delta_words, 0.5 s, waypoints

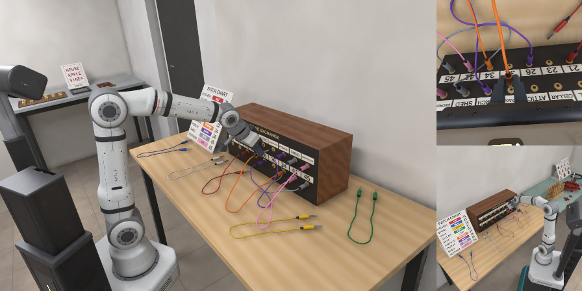R 100 517 994, 48 82 31, -53 -1 85, 13. Base. Camera 682, -5 43 90, 99 11 0

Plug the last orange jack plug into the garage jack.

R right 7 down 8 away 4 close 13 B500500500
